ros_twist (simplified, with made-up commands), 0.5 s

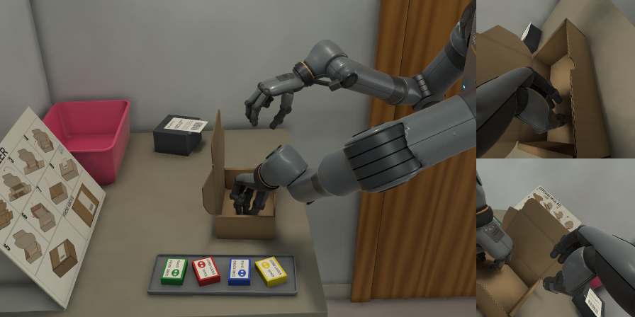R 577 -93 988, 34 17 -92, 82 42 38, 37, tips 17 20 124, 26 73 125, 6 74 124, -13 40 67. L 598 54 812, 27 14 -95, -56 83 -4, 19, tips 17 -29 124, 25 -65 125, 6 -64 125, -13 -40 67. Base. Camera 394 1103 1577, 18 -85 -50, -98 -19 -3

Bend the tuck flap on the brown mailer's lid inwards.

right_twist: {linear: {x: 0.056, y: 0.044, z: 0.075}, angular: {x: 0.27, y: -0.09, z: -0.16}}
right_gripper: {position: 0.037}
right_thumb: {thumb_x: 0.000, thumb_y: 0.000, thumb_z: 0.000}
right_index: {index_x: 0.000, index_y: 0.000, index_z: 0.000}
right_middle: {middle_x: 0.000, middle_y: 0.000, middle_z: 0.000}
right_ring: {ring_x: 0.000, ring_y: 0.000, ring_z: 0.000}
left_twist: {linear: {x: -0.003, y: 0.001, z: -0.040}, angular: {x: 0.00, y: 0.03, z: 0.00}}
left_gripper: {position: 0.019}
left_thumb: {thumb_x: 0.000, thumb_y: 0.000, thumb_z: 0.000}
left_index: {index_x: 0.000, index_y: 0.000, index_z: 0.000}
left_middle: {middle_x: 0.000, middle_y: 0.000, middle_z: 0.000}
left_ring: {ring_x: 0.000, ring_y: 0.000, ring_z: 0.000}
cmd_vel: {linear: {x: 0.000, y: 0.000}, angular: {z: -0.002}}
